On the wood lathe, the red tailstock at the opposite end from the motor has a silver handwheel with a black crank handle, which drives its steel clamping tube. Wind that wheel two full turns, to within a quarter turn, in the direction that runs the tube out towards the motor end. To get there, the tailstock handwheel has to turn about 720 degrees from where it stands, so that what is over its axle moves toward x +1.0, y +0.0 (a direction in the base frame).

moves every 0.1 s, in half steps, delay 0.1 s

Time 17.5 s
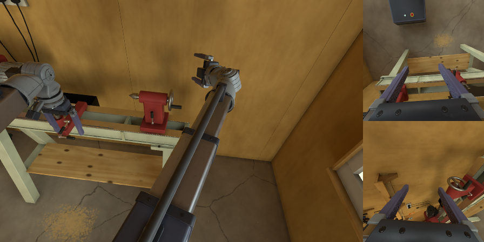C545 R518603427466534588497593463080e530582348 L404645369500600500400500510080e402582344

R500552500e500550500 L499562498e499550498
R500552500e500550500 L499560498e500550500
R500552500e500550500 L499560498e500550500
R499552498e500550500 L499560498e500550500
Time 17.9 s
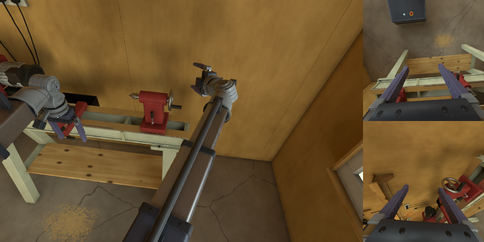C545 R518613427466534588497593463080e530592349 L404655369500600500400500510080e402592344

R500552497e500550500 L500560500e500550500
R500552497e500550500 L500560500e500550500
R499556498e500550500 L500564500e500550500
R499554498e498550501 L499562498e500550500
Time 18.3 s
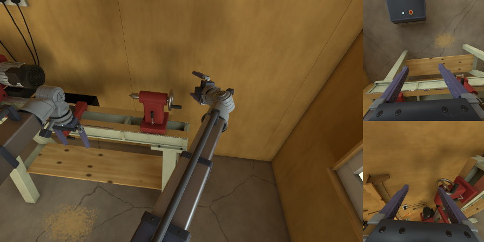C545 R518623427466534588497593463080e530602349 L404665369500600500400500510080e402602344

R499554498e498550501 L499562498e499550498
R499552498e500550500 L499562498e499550498
R499554498e500550500 L499562498e500550500
R499552498e500550500 L499560498e500550500
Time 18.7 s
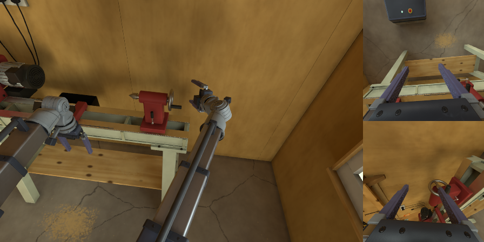C545 R518634427466534588497593463080e530612349 L404675369500600500400500510080e402612344

R500554500e500550500 L499562498e500550500
R500552500e500550500 L502560499e500550500
R500554500e500550500 L502562499e500550500
R499552498e500550500 L500562500e500550500
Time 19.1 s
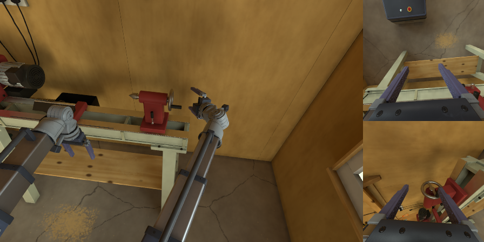C545 R518644427466534588497593463080e530622349 L404685369500600500400500510080e402622344

R499550498e499550498 L499560498e500550500
R499544498e500550497 L499554498e500550500
R500536497e500546497 L499544498e500546500
R500526497e500534497 L500532500e500534500
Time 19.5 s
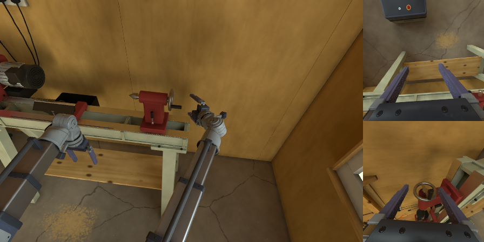C545 R518653427466533588496593464080e530632348 L404695369500600500400500510080e402632344

R499514498e500518500 L500516500e500518500
hold
hold
hold
R482506506496500501460 L499498498
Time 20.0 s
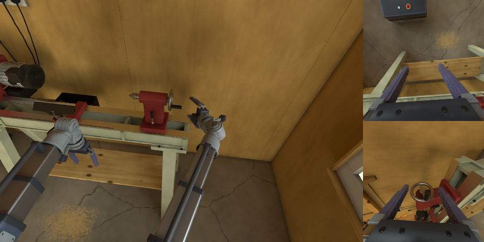C545 R518655427466532588496593464080e530634348 L404697369500600500400500510080e402634344

R463516514490500500460
R440526527484498500460
R430532534481498502460
R436532538481500502460
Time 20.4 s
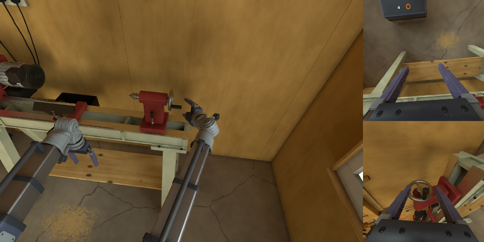C545 R509659431465540585496590457058e522634354 L404697369500600500400500510080e402634344

R449528532483500501468
R465518523487500500500
R478510515
hold
